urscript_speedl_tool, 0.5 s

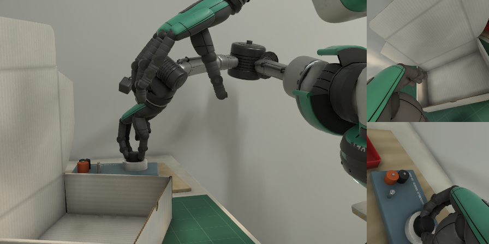R -117 226 986, -2 100 -1, -69 -1 72, 20, tips 8 30 123, 24 62 124, 6 66 124, -10 43 56, -22 42 51. L -3 52 619, 0 100 0, 99 -1 16, 96, tips 15 12 123, 21 -106 124, 4 -106 125, -13 -107 122, -28 -104 102. Base. Camera 296, 0 15 99, 100 1 0

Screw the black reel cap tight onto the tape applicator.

speedl(in_tool([0.003, 0.000, -0.008, -0.01, 0.01, -0.08]), a=5) # right
rq_move(242) # right
set_thumb([0.007, 0.002, -0.001]) # right
set_index([0.000, 0.000, 0.000]) # right
set_middle([0.000, 0.000, 0.000]) # right
set_ring([0.000, 0.000, 0.000]) # right
set_little([0.000, 0.000, 0.000]) # right
speedl(in_tool([0.000, 0.000, 0.000, 0.00, 0.00, 0.00]), a=5) # left
rq_move(0) # left
set_thumb([0.000, 0.000, 0.000]) # left
set_index([0.000, 0.000, 0.000]) # left
set_middle([0.000, 0.000, 0.000]) # left
set_ring([0.000, 0.000, 0.000]) # left
set_little([0.000, 0.000, 0.000]) # left
set_base([0.000, 0.000, 0.000])
